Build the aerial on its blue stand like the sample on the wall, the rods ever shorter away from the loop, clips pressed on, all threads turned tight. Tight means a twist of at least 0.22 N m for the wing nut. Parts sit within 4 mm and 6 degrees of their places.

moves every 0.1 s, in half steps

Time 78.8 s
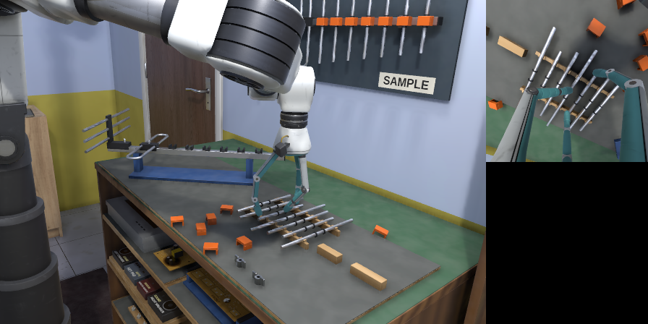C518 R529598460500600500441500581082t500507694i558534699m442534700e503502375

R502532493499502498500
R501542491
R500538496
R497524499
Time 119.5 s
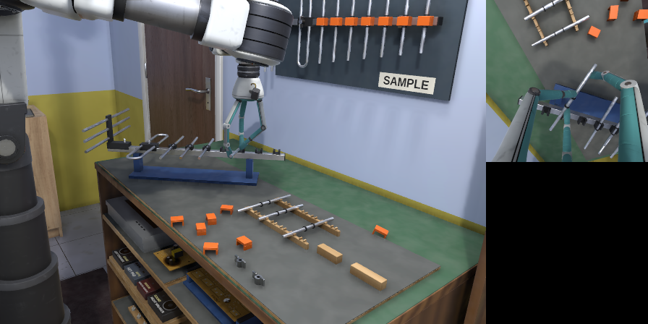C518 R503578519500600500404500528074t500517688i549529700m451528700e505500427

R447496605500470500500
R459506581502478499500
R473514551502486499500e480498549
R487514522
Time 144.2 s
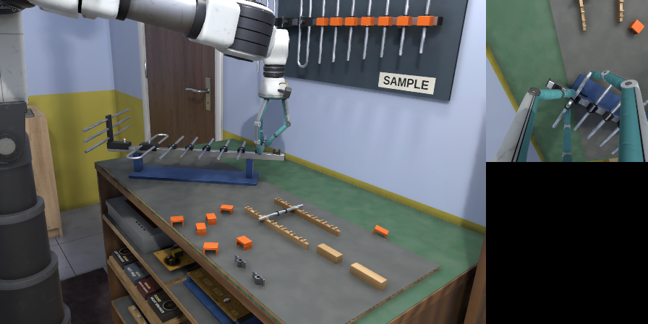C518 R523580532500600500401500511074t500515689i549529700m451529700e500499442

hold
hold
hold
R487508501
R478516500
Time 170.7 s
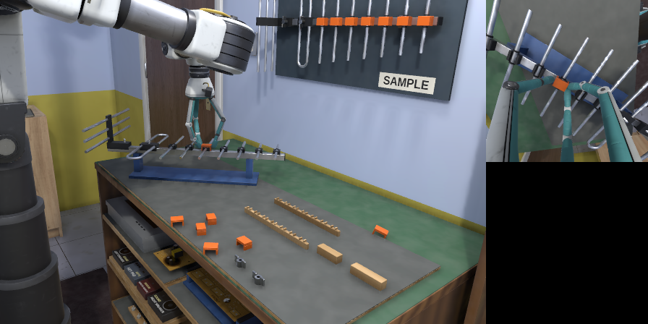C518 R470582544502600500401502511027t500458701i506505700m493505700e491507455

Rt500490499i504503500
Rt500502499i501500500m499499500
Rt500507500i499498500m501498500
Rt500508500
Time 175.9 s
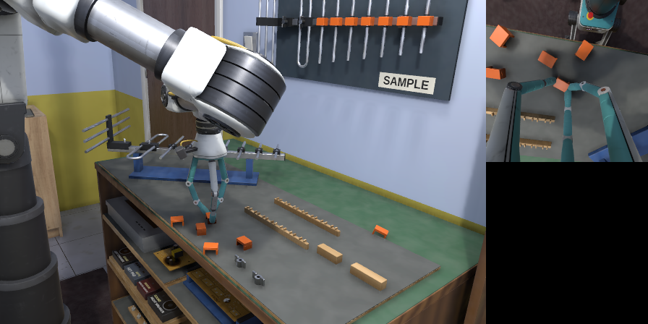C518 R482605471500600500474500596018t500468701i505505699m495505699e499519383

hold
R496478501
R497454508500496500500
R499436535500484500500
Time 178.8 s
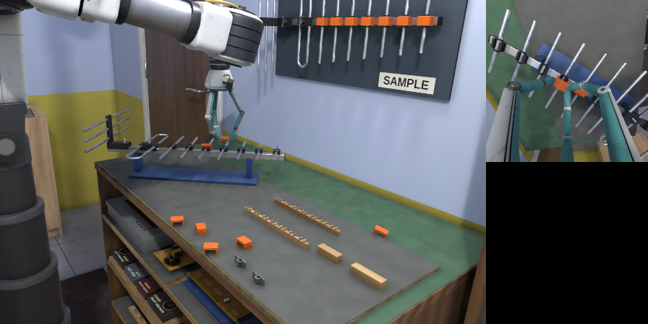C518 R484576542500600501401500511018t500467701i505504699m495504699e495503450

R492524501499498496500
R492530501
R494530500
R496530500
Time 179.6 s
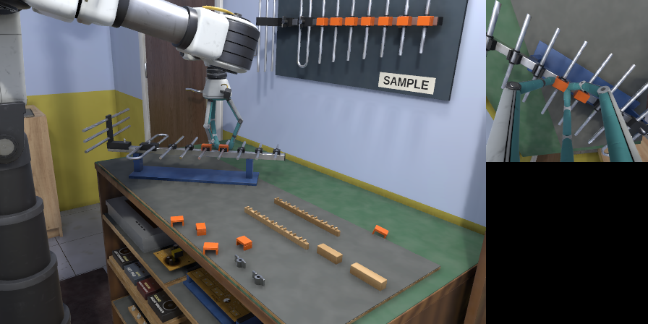C518 R484583542503600501401502510017t500466701i505503698m496503698e494506451

R500522500
R499512498
R499504498e505492496
R499498498
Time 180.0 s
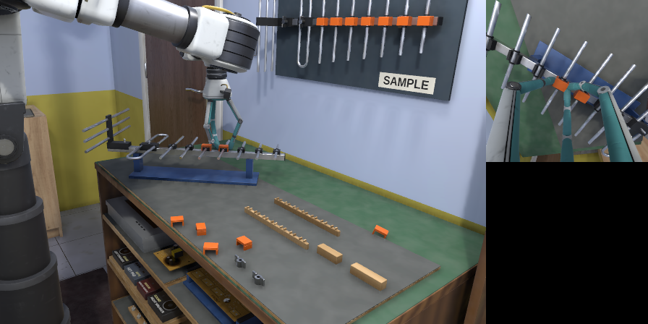C518 R484583542503600500401503510017t500466701i505503698m496503699e494506451

R499494498
R497494499
hold
hold
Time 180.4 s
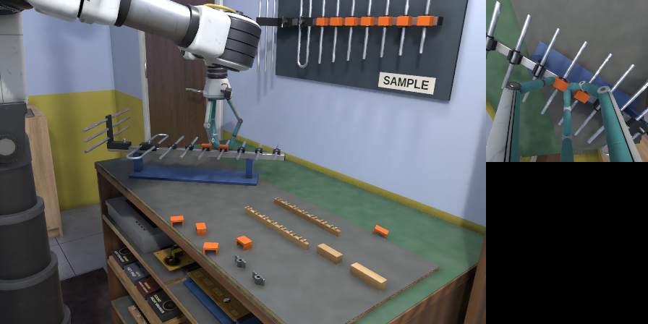C518 R484583542502600500401502510018t500466701i505503698m495503699e494505451

Rt500483499i507504500m493504500
Ri510506500m490506500
Rt500481500i510506499m490506499
Rt500492500m493504500
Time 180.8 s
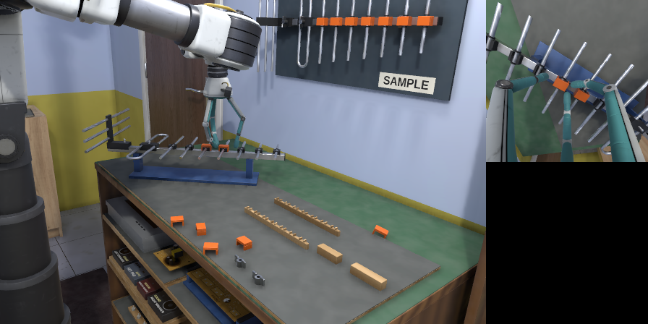C518 R484582542502600500401502510044t500448700i514509698m486509698e494505451

Rt500504500i498499501m502499501
Rt500509499i495497501m505497501
hold
Rt500504499i497498500m503498500
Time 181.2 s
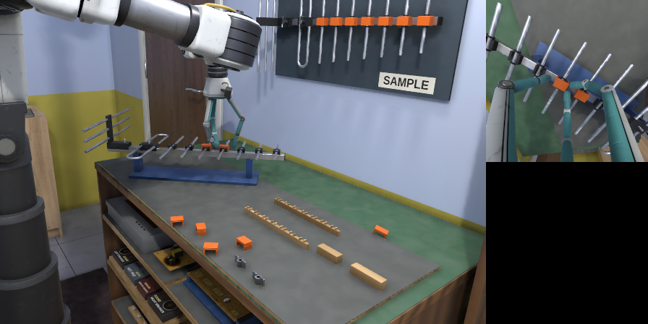C518 R484582542502600500401502510032t500457699i510506699m490506699e494505451

Rt500502500i499499501
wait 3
R497480499
R497460493500504500500
R495458465500516500500
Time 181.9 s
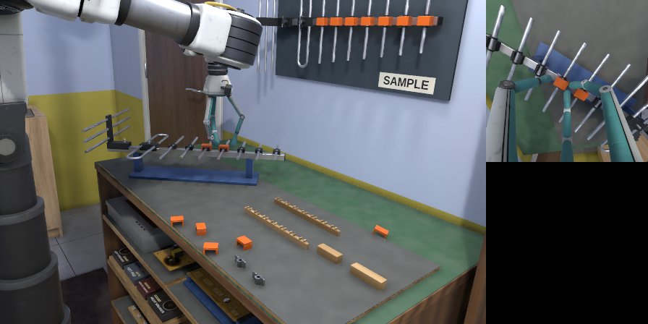C518 R484579542502600500401502511031t500457700i510506700m490506699e495503450

R493474434500528500500
R493494410500536500500
R492506402500540500500
R491514400500542500500
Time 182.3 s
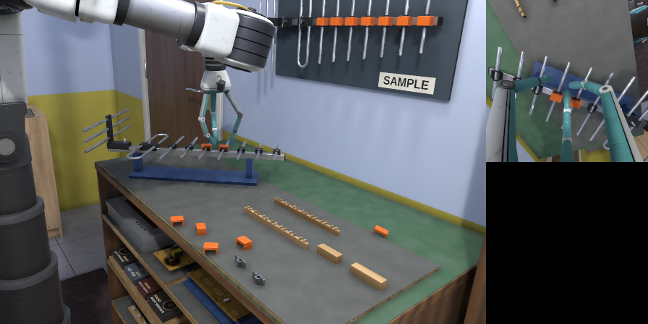C518 R483576531502600501404502527031t500457700i510506700m491506699e501504438

R490518403501542502500
R490522403499542503500
R490526403499542503500
R492530402498542501500e512514409
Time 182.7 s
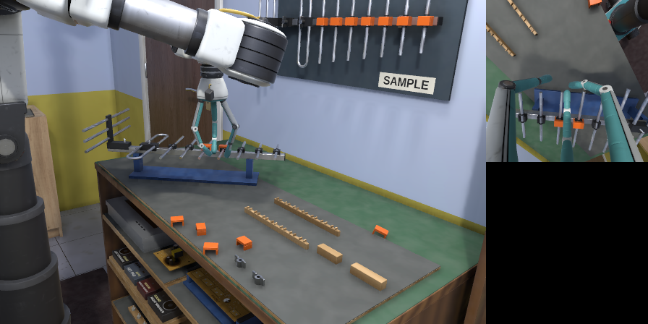C518 R482580511501600501416501554031t500457700i510506700m491506699e504509421

R492532402498542501500
R489536401498542501500
R490536403498542501500
R489538401498542501500
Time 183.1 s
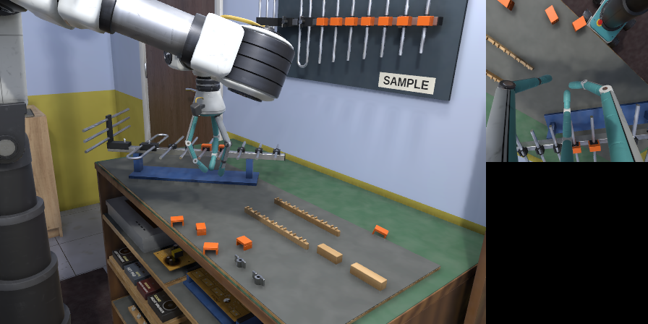C518 R480586493501600500433500574031t500457700i510506700m491506699e504512405

R492538402500542500500
R492538402500542500500
R490538403500542500500
R490538403498542501500
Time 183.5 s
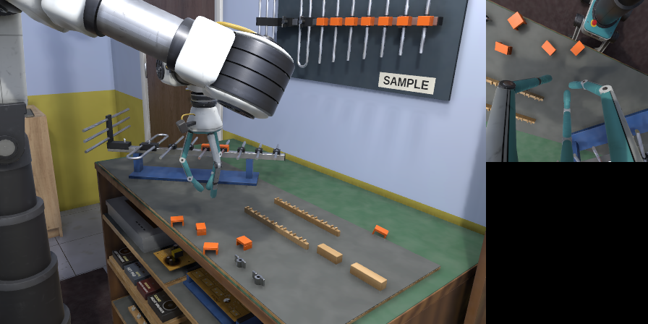C518 R479592475501600500455500589031t500457700i510506700m491506699e502514387

R489536407498540501500
R492530424500534500500
R494522442500526500500
R496514467
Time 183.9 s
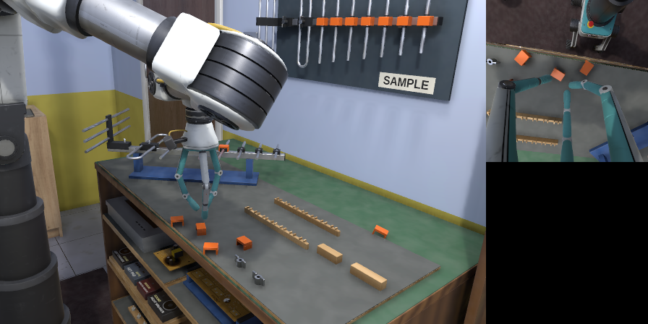C518 R478598460501600500475500597031t500457700i510506700m491506699e498514372

hold
hold
hold
hold
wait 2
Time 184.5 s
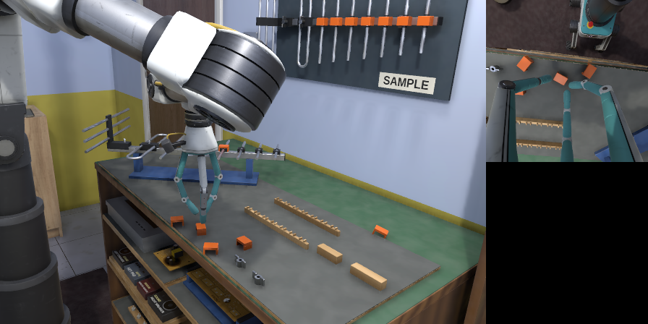C518 R478598459500600500478500598031t500457700i510506700m491506699e497514371

R496516500500502500500
R495532498500504500500
R495540498
R496536500
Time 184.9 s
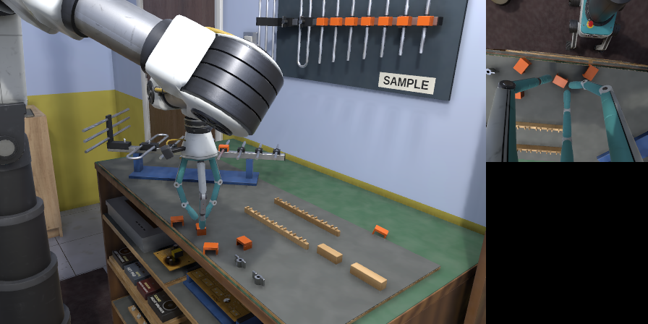C518 R478602458500600500479500598031t500457700i510506700m491506699e496516371

R496524500
hold
hold
hold
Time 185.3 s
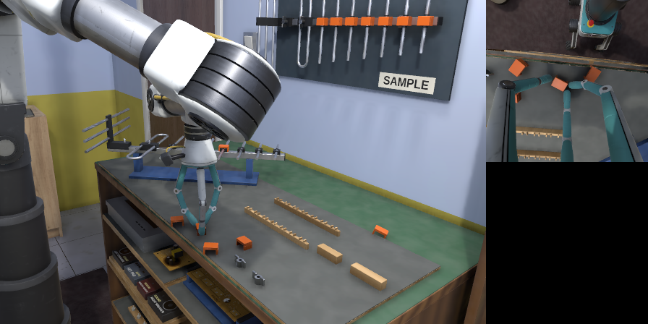C518 R477605458500600500479500598031t500457700i510506700m491506699e496517371

Rt500514500i493496498m507496498
R498500501t500516500
hold
Rt500514499i494495498m506495499
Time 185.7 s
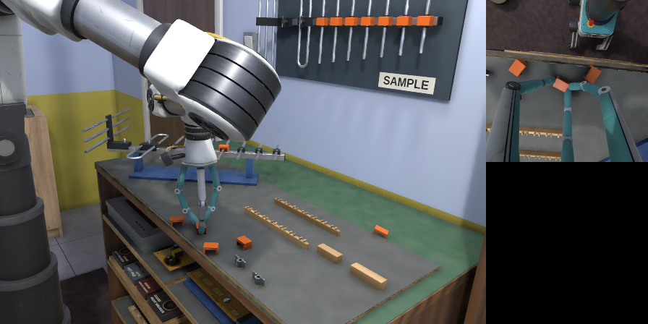C518 R477605458500600500479500598020t500467701i506506699m494506699e496517371

Rt500519497i491491496m508491497
Rt500521496i489488495m511487496
Rt500524494i487483492m513483493
Ri486480491m514480491
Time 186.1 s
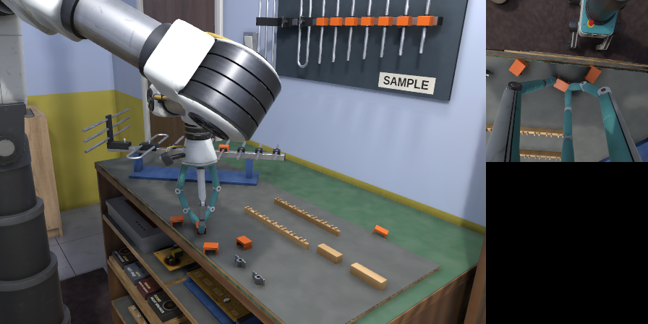C518 R478605458500600500479500598018t500468701i505505699m495506700e496517371

Ri486479490m513478490
hold
hold
hold
R498480501
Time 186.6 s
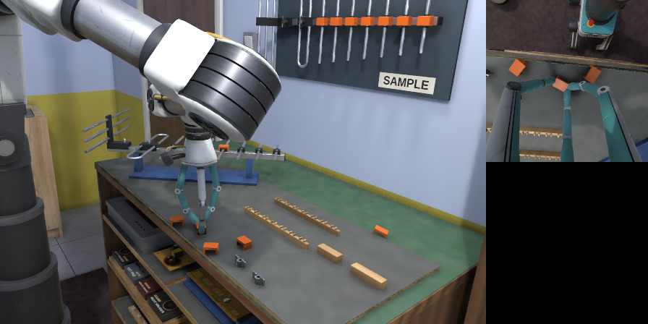C518 R478605458500600500479500598018t500467701i505503699m496504699e496517371

R498458507500496500500
R505442535500486500500e521472522
R512442562500474500500
R518450585500464500500
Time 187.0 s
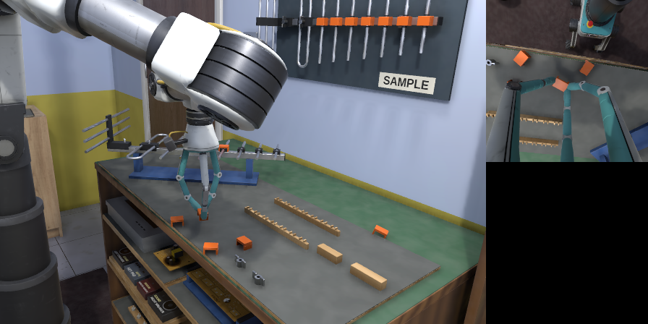C518 R479597463500600500472500596018t500466701i505503699m495503699e499514375

R520458595498460501500
R519462598500458500500
R519462598500456500500
R521464597500456500500
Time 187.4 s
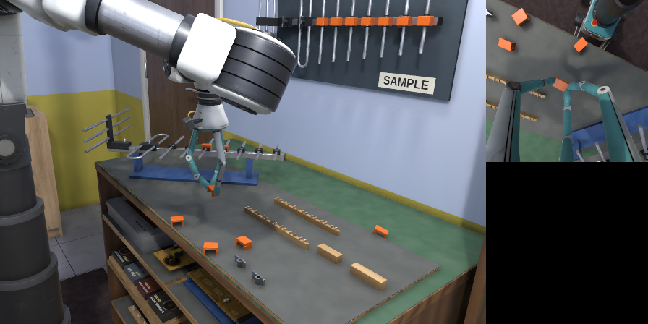C518 R482590478500600500452500588018t500466701i505503699m495503699e503513392

R521464597499458498500
R522464599501458497500
R520464600502458499500
R521464597502458499500
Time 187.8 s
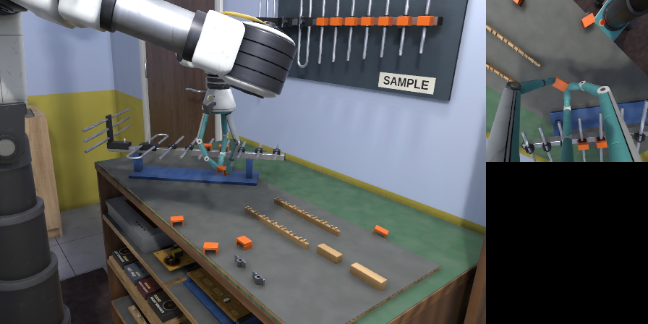C518 R487584496500600500430500572018t500466701i505503699m495503699e505510409

R521466597502458499500
R521472597501458497500
R519478598500458500500
R519486598500458500500
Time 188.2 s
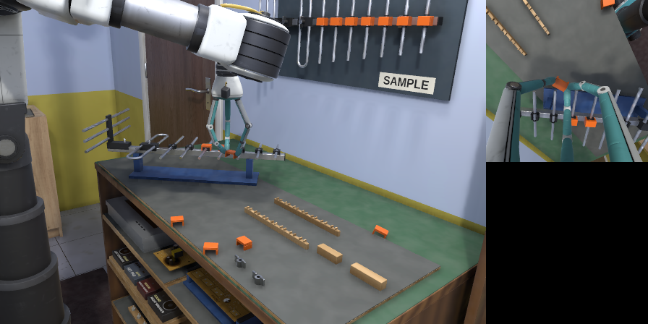C518 R491577515500600500412500548018t500466701i505503699m495503699e504506425

R519492598502458499500e482476585
R519498598501458497500
R520500593501460497500
R515502576501466497500
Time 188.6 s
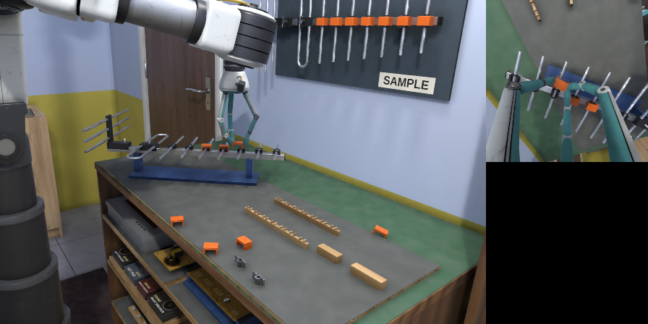C518 R495576533500600499403500524018t500466701i505503699m495503699e500502442

R511502556502474499500
R506500532
R501500513502494499500
hold
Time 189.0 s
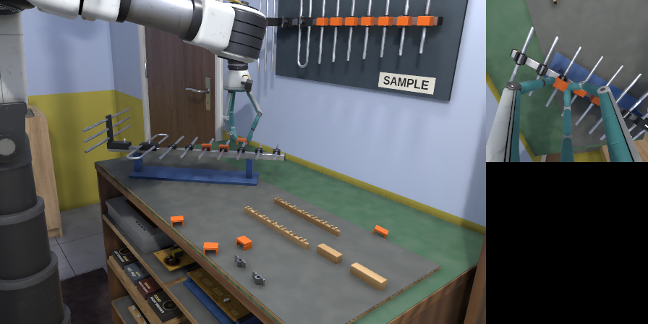C518 R497576541500600500401500512018t500466701i505503699m495503699e497501448

hold
hold
hold
hold
R496514500501500497500
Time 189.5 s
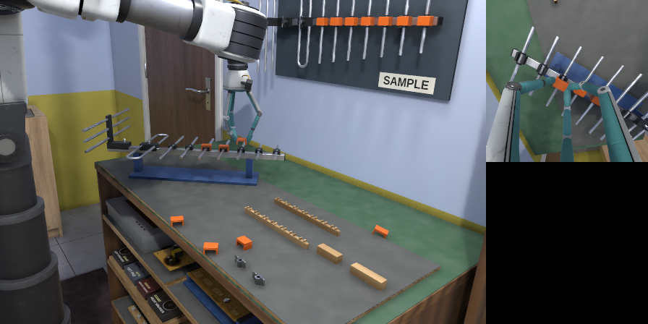C518 R497576540500600500401500512018t500466701i505503699m495503699e497501448

R496524500500498496500
R494532500
R496530500
R496528500
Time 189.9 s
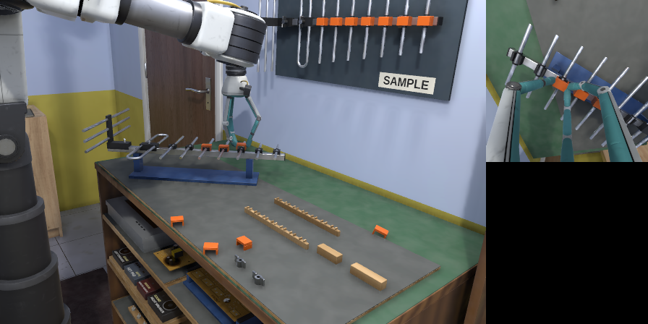C518 R497581540502600500401502511018t500466701i505503699m495503699e496503448

R497526499
R497524499
R497526499
R499526498
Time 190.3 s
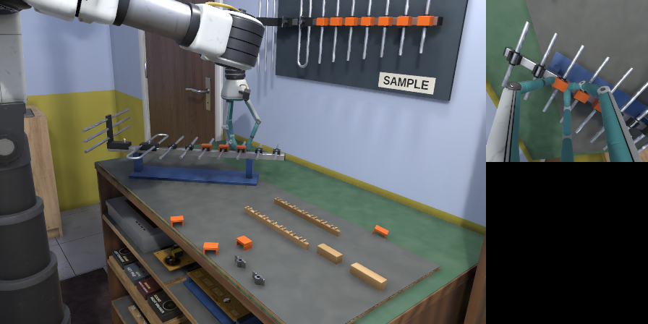C518 R497583541503600501401503511017t500466701i505503698m496503699e496504448

R499524498
R499514498
R499506498t500513497i497498499
R499500498t500520496i495497499
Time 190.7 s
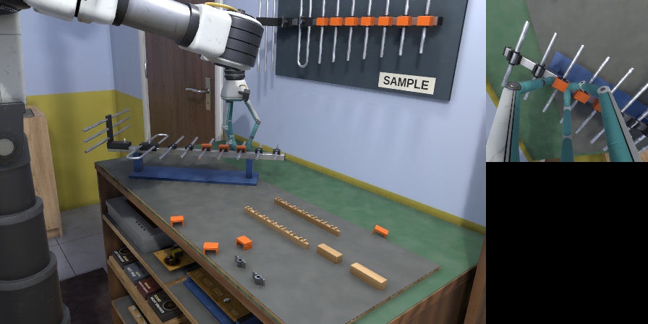C518 R497583541503600501401503511017t500466701i505503698m496503698e496504449

R499496498t500524494i493496498
R499496498i490494497m510484493
Ri488492495m510485493
Rt500524494i486489493
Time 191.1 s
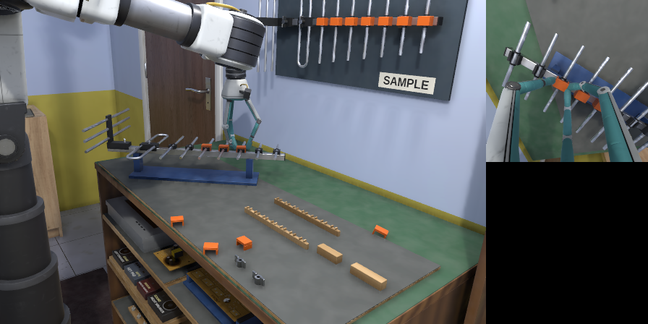C518 R497583541502600500401502511018t500467700i505505699m495504699e496504448

hold
hold
Rt500483499i507504500m493504500
Rt500482500i511506500m490506500
Rt500481500i512507500m489507499
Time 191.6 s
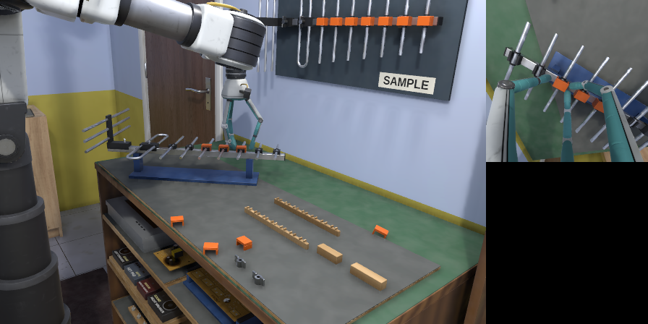C518 R497582541502600501401502511038t500452700i511509699m488508699e496504448

R497500499t500493500i505503501m494504500
Rt500504500i497498501m502498501
Rt500508500i495495500m505496501
Rt500508500i496496500m505496501
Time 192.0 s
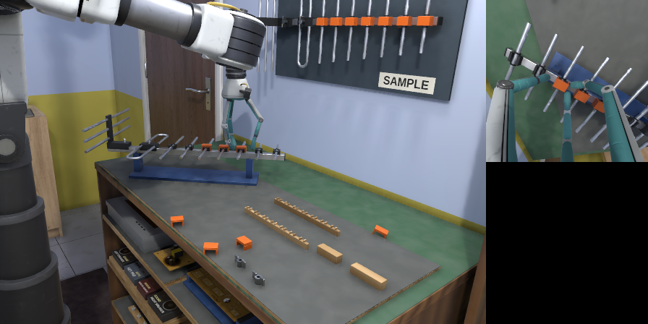C518 R497582540502600500401502511036t500455700i511507699m488508699e496504448

Rm503497500
Ri499499500
Rm501499500
Rm501499500
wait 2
R497478499m501499499
R497460493500502500500m502498499
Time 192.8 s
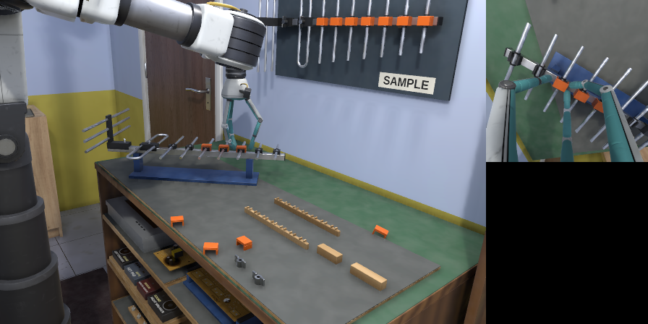C518 R497582540502600500401502511031t500457700i510506700m490506700e496504448

R499458460500510500500m501499500e526478462
R500474423500520500500e537488425
R503492393500526500500m499501500
R503508383501528502500
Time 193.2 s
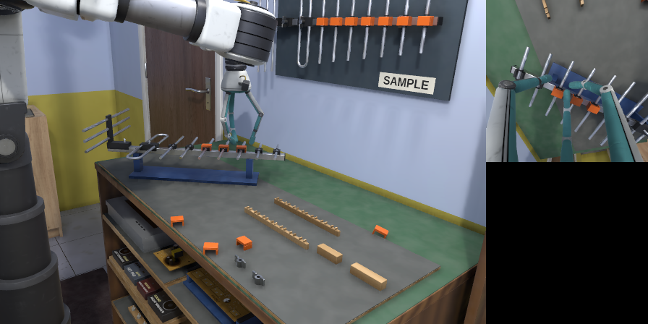C518 R498576529503600501402502521030t500457700i510506699m491505700e502502437

R503518383499528503500
R503522383499528503500
R501526383498528501500
R501530383498528501500
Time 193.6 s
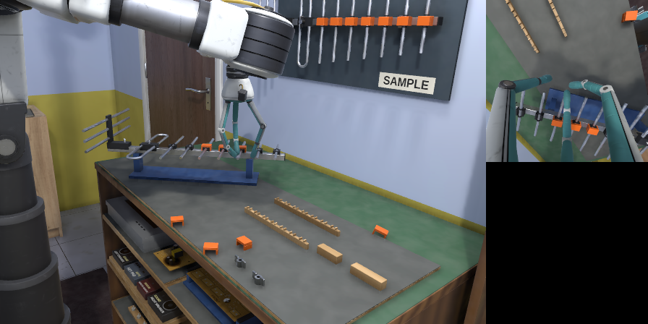C518 R499579508502600501407501538031t500457700i510506699m490505699e506505416

R500534386498528501500
R502536385499528503500
R502534385499528503500e494498386
R502534385499528503500
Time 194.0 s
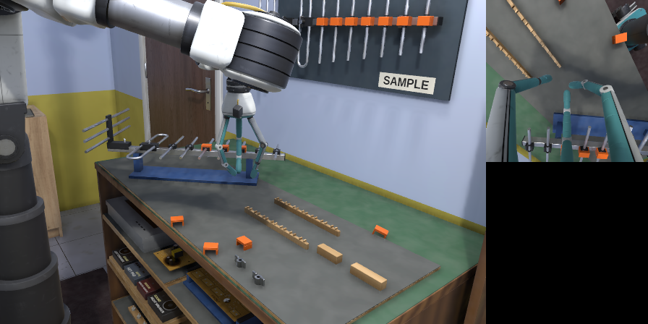C518 R499585487501600501415500553031t500457700i510506699m490505699e506507396

R502534385498528501500
R502536385500528500500
R502536385500528500500
R500534386500528500500
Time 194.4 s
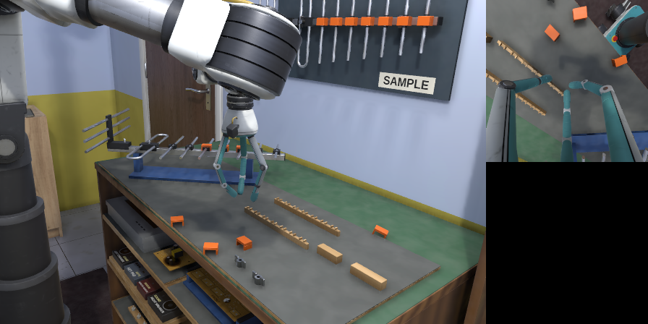C518 R500591466501600500426500567031t500457700i510506699m490505699e502505375

R502534390498528501500
R502532396498526501500
R501526416498522501500
R499520436500516500500
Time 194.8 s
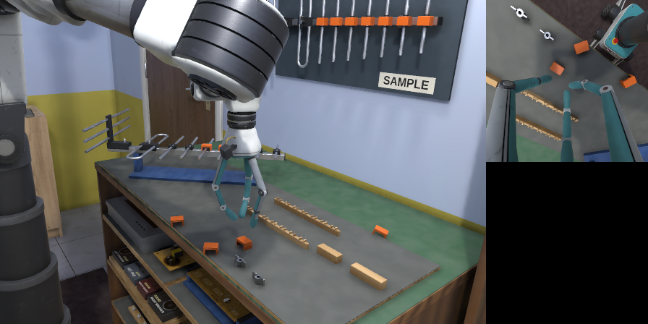C518 R501597449500600500437500577031t500457700i510506699m490505699e496502359

R499512464
hold
hold
hold
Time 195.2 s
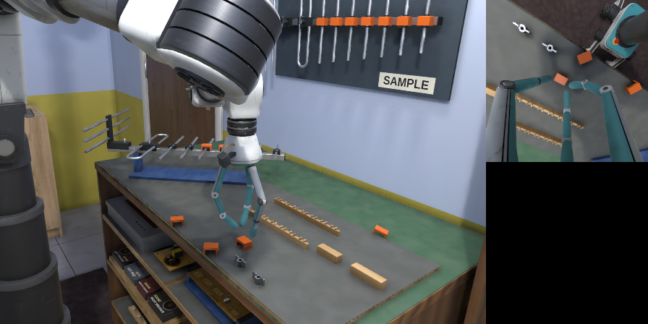C518 R501598443500600500441500581031t500457700i510506699m490505699e494501355

hold
hold
hold
R496516500500502500500
R496532500
